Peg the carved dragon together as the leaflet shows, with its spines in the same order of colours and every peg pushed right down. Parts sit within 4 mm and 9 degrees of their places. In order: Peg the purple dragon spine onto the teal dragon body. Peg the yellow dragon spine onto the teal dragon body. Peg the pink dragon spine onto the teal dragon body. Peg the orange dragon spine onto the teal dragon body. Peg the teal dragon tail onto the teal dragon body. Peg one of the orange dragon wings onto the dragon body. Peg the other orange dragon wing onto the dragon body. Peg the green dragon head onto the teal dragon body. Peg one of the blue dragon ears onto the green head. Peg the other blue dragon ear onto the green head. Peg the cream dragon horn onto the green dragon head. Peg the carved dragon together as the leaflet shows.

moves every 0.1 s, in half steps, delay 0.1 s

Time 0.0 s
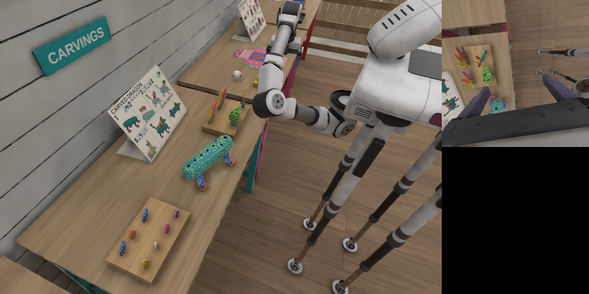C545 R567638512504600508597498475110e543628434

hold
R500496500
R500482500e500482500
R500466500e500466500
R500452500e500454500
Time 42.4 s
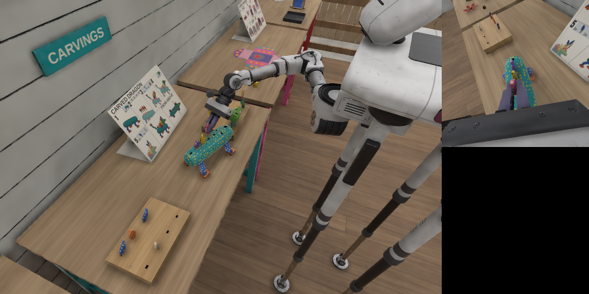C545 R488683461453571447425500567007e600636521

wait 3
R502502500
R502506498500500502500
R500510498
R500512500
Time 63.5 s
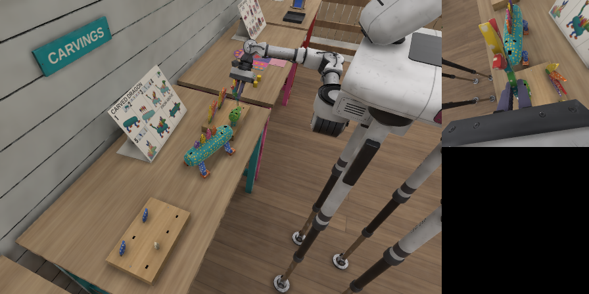C545 R519676507472580447413502549011e622634517

R457494397496510499500
R459496397496510499500
R457494397498510498500
R457494399498510500500
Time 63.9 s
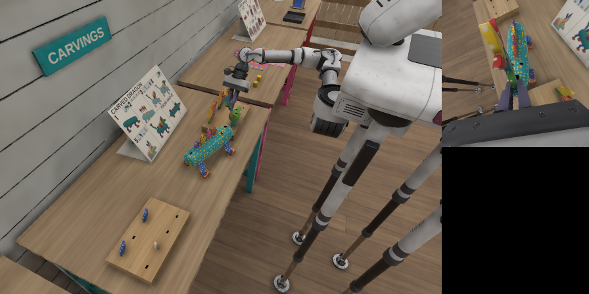C545 R510675486470580447417505555011e617631518

R455494399498510500500
R450496402498510502500
R446498405500510502500
R441500409503510504500e423454497
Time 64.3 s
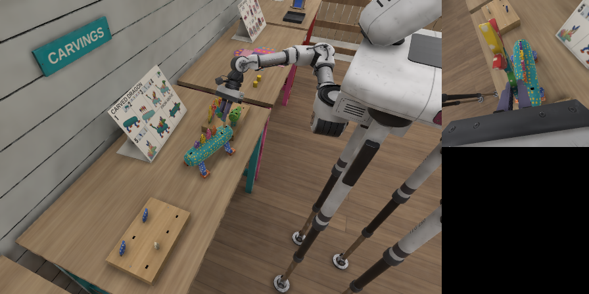C545 R500674465466579449421506561011e605625519

R435502412503508506500e414450492
R434504420503508506500
R437504428503506506500
R445504441503504506500
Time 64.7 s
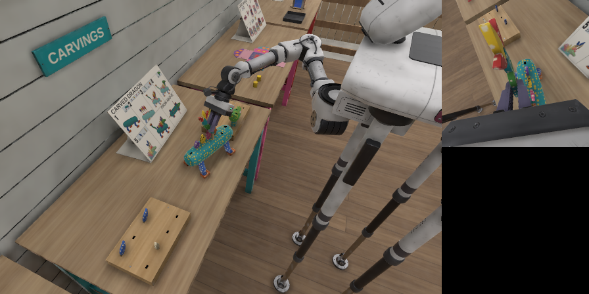C545 R487674447462579452424503565011e587615516

R453506452
R465506465
R474506475502502502500e464502491
R486508486e478518499
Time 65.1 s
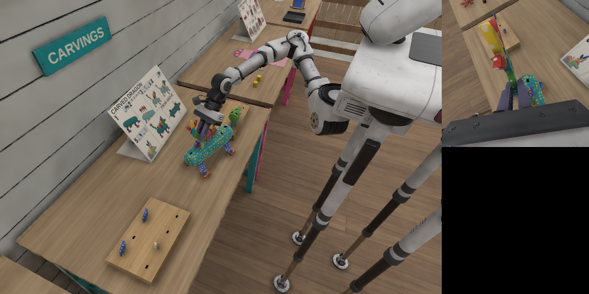C545 R479675438460579454425501566011e576613513

R495510495e491524505
R498510500
R500508502
R500504500
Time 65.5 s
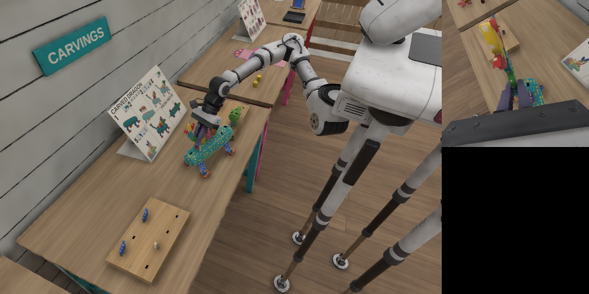C545 R477677437459579454426500567011e574616514

R500504500
hold
hold
hold
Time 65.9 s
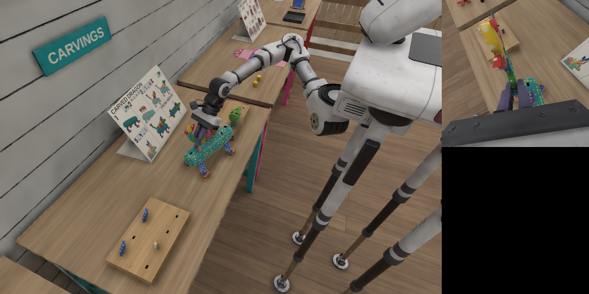C545 R477678437459579454426500567011e574617514

R480498501
R460498502
R452500501
R458500500
